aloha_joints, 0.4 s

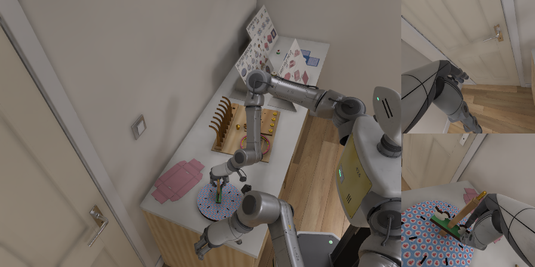R joints 80 53 -120 118 14 -58 121, 596 -171 95, 4 -1 -100, 100 2 4, 6, tips 16 34 134, 17 67 135, 7 47 78, -11 44 71. L joints 70 72 -50 137 65 -100 92, 569 250 414, 0 0 -100, -96 -29 0, 104, tips 9 10 133, 25 -112 135, 6 -113 135, -11 -113 131. Torso joints 804. Base. Camera 531 625 1310, 11 -68 -73, -99 -8 -7
[1.223, 1.255, -0.877, 2.391, 1.132, -1.753, 1.612, 1.00, 0.009, 0.010, 0.133, 0.025, -0.112, 0.135, 0.006, -0.113, 0.135, -0.011, -0.113, 0.131, 1.395, 0.933, -2.101, 2.065, 0.245, -1.013, 2.116, 0.06, 0.016, 0.034, 0.134, 0.017, 0.067, 0.135, 0.007, 0.047, 0.078, -0.011, 0.044, 0.071, 0.804, 0.000, 0.000, 0.000]

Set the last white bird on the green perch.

[1.219, 1.254, -0.879, 2.393, 1.127, -1.751, 1.613, 1.00, 0.009, 0.010, 0.133, 0.025, -0.112, 0.135, 0.006, -0.113, 0.135, -0.011, -0.113, 0.131, 1.433, 0.971, -2.110, 2.101, 0.265, -1.005, 2.102, 0.06, 0.016, 0.035, 0.134, 0.016, 0.067, 0.135, 0.007, 0.047, 0.080, -0.011, 0.043, 0.071, 0.806, 0.000, 0.000, 0.000]
